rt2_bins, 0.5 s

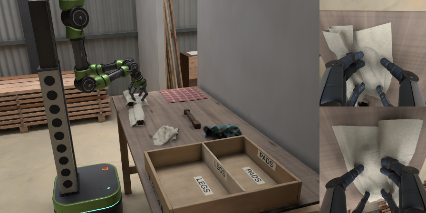R 430 -44 22, -15 11 -98, -99 2 16, 37, tips 0 -29 145, 12 26 146, -12 24 146. L 435 67 21, -16 -9 -98, 99 -6 -16, 36, tips 0 26 145, 12 -29 146, -12 -25 146. Base. Camera 104 -1969 685, 23 91 -35, 97 -26 -4

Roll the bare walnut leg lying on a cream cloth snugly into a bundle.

0 132 122 133 125 122 128 183 128 127 129 128 130 129 128 131 129 130 131 132 131 120 130 183 128 131 129 128 128 129 128 125 129 128 128 128
